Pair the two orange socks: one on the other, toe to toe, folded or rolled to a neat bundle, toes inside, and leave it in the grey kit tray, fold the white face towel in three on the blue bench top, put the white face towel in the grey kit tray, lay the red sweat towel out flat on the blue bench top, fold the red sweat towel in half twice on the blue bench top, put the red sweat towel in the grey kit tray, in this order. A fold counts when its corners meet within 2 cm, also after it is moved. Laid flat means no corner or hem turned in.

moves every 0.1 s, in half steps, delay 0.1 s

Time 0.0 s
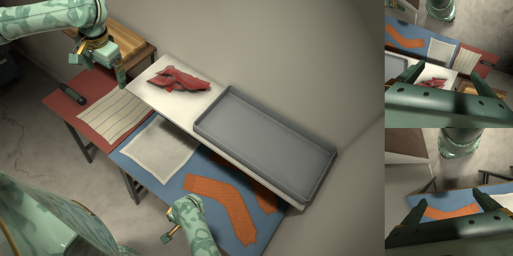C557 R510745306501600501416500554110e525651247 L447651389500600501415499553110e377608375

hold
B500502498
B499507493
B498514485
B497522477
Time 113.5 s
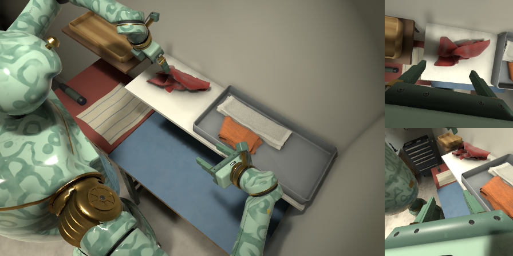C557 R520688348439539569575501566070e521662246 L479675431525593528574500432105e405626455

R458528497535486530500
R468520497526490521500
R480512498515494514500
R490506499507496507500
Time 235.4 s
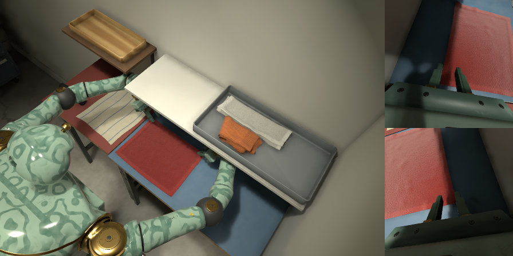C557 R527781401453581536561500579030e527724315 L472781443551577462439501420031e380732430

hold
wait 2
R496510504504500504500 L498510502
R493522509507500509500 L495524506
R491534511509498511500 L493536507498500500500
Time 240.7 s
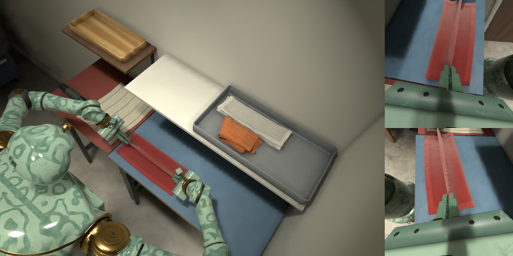C557 R496780364458570558558472576003e529723262 L442781407564574478442528424004e334737427

R476526461509500495500 L473526469509500495500
R483520472 L480520478506500497500
R490512483502500498513 L487512487502500498512
R497504492 L492506495
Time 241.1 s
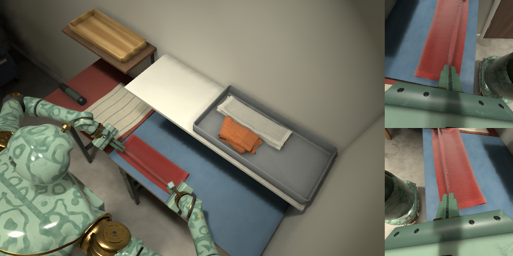C557 R491786357460568561557466575003e527723257 L437786401567572482443534425005e330739425

R498500496
hold
R498500498
R495500493 L495498493
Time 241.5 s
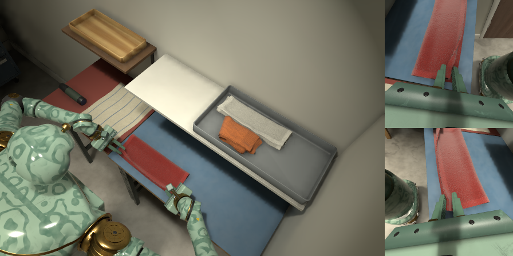C557 R491786356460568562557466575016e527723257 L437787401567572482443534425016e329739425

R489500487 L489498487
R482498476 L480498478
R477496469498500496507 L475496471502500500500
R479490476492496485500 L470488481504498504500
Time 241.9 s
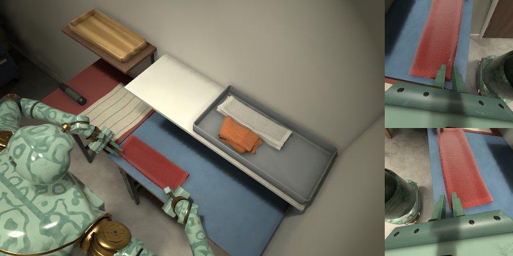C557 R488786352461569561557465575023e526721253 L433786397567572482443535426016e326739423

R483480490485492474514 L468480495505496509500
R491472511480490462500 L470470515509494513500
R495466528475486451505e532510592 L470464533512494517506
R487468543478480447500 L463464546510496521500
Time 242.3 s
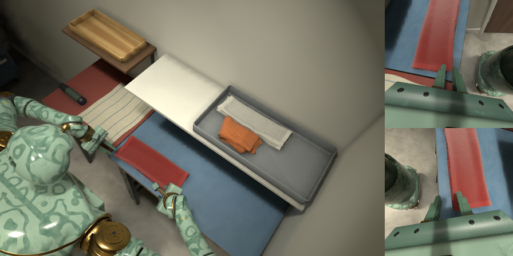C557 R485780353478585548541463584042e529722263 L426780399560579490443534425022e323733424

R474476556481474450500 L452470553506496523510
R454486569485466456500 L439476560501496526500
R439494576486460460500 L433482563499496530510
R433496577488458462500 L430484567497496530500
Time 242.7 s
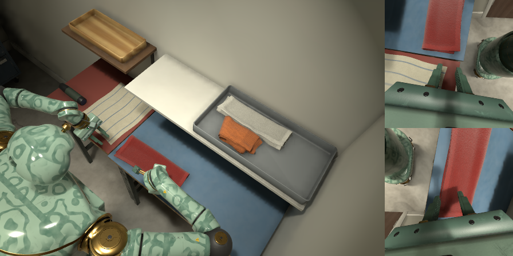C557 R476777367499594535507465594042e531722301 L414775412544589493440524424042e318723424

R433498579488458464500 L428486567497496532510
R431498579490456465500 L426486566497496532500
R431498579490456465500 L431486565497496530508
R434500575489456469500 L439486558499498526500
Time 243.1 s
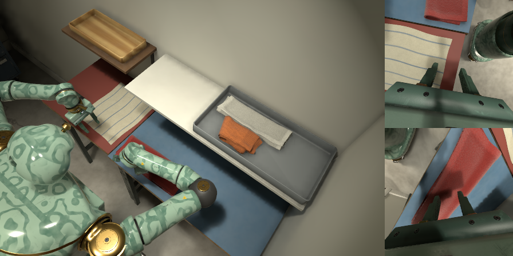C557 R462777385515595529468477592042e516714335 L398772426523597491439508421060e314718422

R434504571487456472500 L451490545500498522500
R436510568484456480500 L469494529498498514500
R439516564482456484500 L486498515499498508500
R443518558481458488500 L495500506
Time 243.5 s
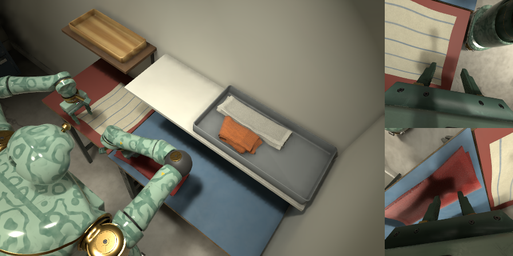C557 R449779400523594523437496578042e496709353 L391770433513599490439500421060e313716422

R448518553481462490500
R461512540487470493500
R475508525492480497500
R487504511496490500500
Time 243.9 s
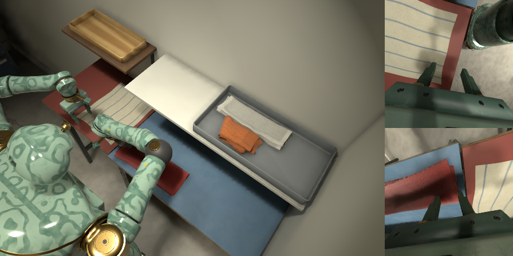C557 R440782409525595518422509562042e483709359 L391770433512599490439500421060e314716422

hold
hold
hold
R496498485495500508497
R489498469490502515492
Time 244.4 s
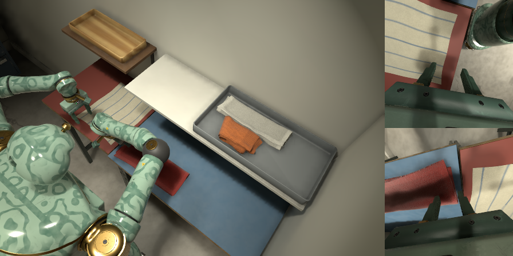C557 R439783409524595518421509560042e483709359 L391770433512599491439500421060e314716422

R481496450485502523500e538520484
R477496437481502528496
R475500433481502526500
R475506437484502520500
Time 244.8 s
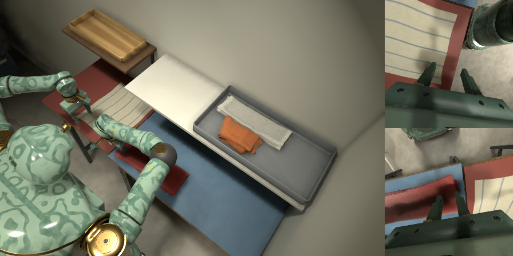C557 R435782398507600506421502561030e491714355 L391770433512599490439500421060e314716422

R478516445491500511500
R483524456
R489528471498500502500
R493528487
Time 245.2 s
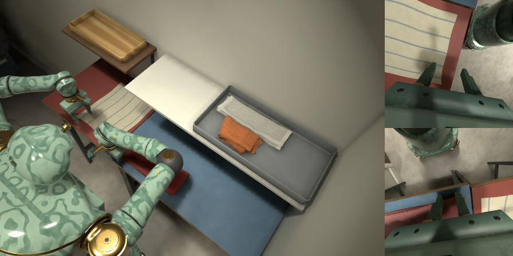C557 R431787387500600500421500561030e494719354 L391770433512599491439500421060e314716422

R500522504
R504512515
R508504519
R510500521
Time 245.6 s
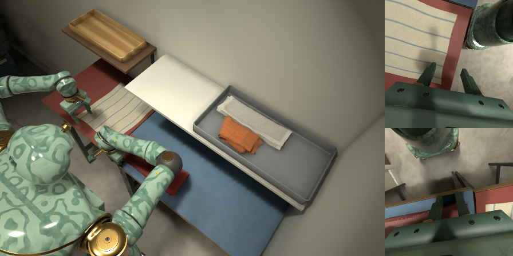C557 R431790388499600500421500561030e493721354 L391770433512599491439500421060e314716422

R508500523
R506500521
R505498513
R503496506
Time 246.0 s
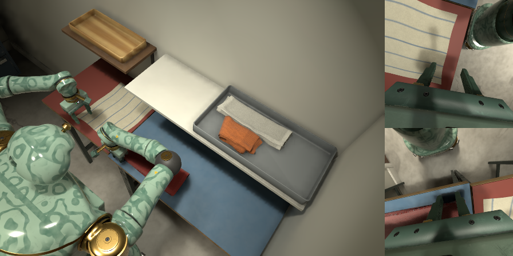C557 R433791393499600500421500561030e492720354 L391770433512599491439500421060e314716422

R498488498502500498500
R493478493504500496512e500492500
R494466499509500493500
R501460510513500487500
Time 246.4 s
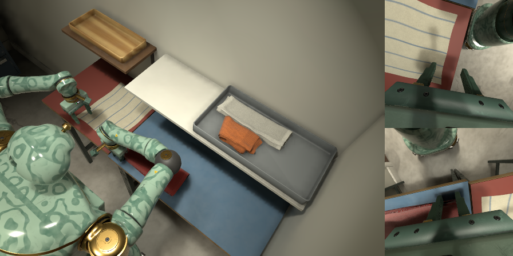C557 R432787393501600502421500561042e492718355 L391770433512599491439500421060e314716422

R511472527514500483500
R518488540512500483500
R521496549512498483500
R523500551510498481500
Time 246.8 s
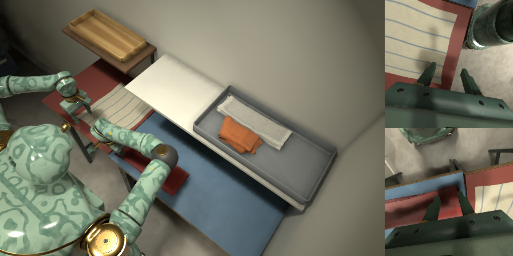C557 R435782400513598512421503561042e487711357 L391770433512599490439500421060e314716422

R521500547508500483500
R518500536507500487500
R512500521
hold
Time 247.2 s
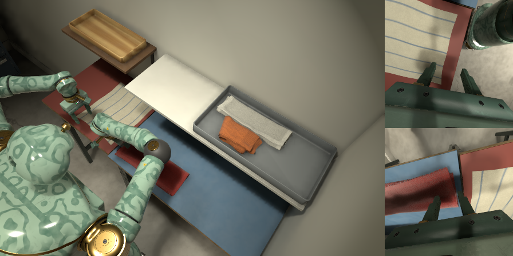C557 R439783409524596517421509561042e482709359 L391770433512599491439500421060e314716422

R500500500502500498500
hold
R498498500500500500500
hold
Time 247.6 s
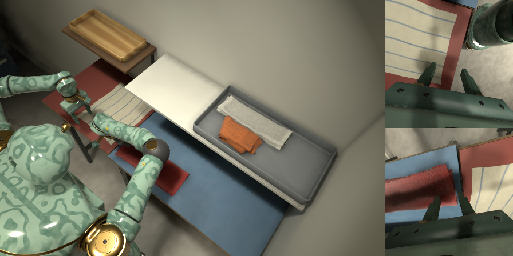C557 R439783410524595518421509561042e482709359 L391770433512599491439500421060e314716422

hold
R497498494495490506500
R491496487489478511495
R486494480482466516500
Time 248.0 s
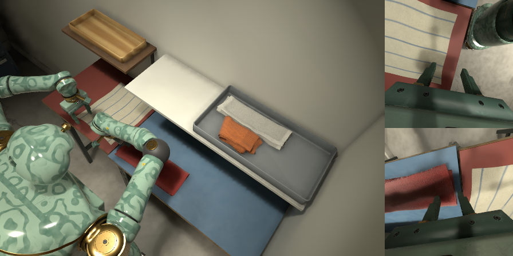C557 R439782409521596517418508556042e484709359 L391770433512599490439500421060e314716422

R482494476476456521496e523512490
R479496474472452521500e513514495
R475500469470452515496e496508502
R472510465472452503500
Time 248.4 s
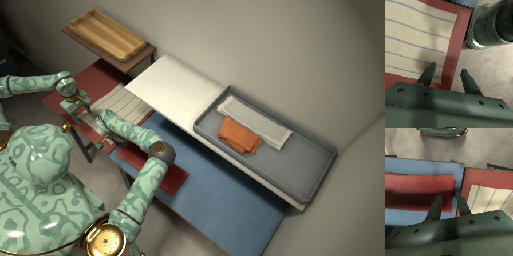C557 R435782404504600502403503526029e486711358 L391770433512599490439500421060e314716422

R472520465474456495500
R479530474483468494500
R488538485490482495500
R495530493
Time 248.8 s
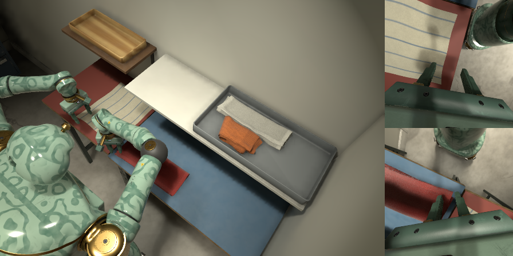C557 R430787397508599487400508497029e478713361 L391770433512599491439500421060e314716422

R498516498
R500508498
hold
hold
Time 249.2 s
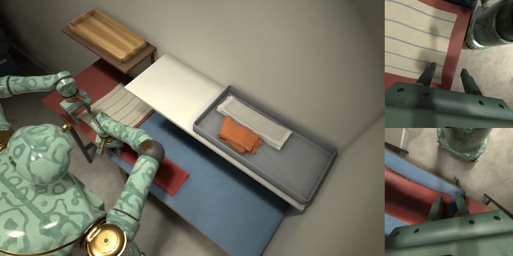C557 R429791397509599487400508495029e477714361 L391770433512599491439500421060e314716422

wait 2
R500502500
R504502500500500500485
R510502499
R514502500500500500477
R514502500
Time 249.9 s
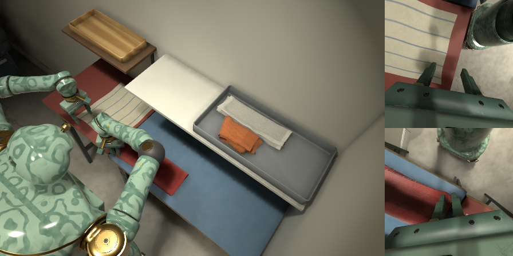C557 R431791397509599487400509496004e479714360 L391770433512599491439500421060e314716422

R510502499
R506504499
hold
hold
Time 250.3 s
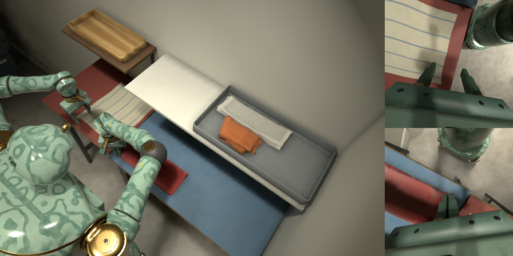C557 R432791397509599487400509496003e480714360 L391770433512599491439500421060e314716422

R504492502
R505482507
R511474513500502502500
R516468518500504504500
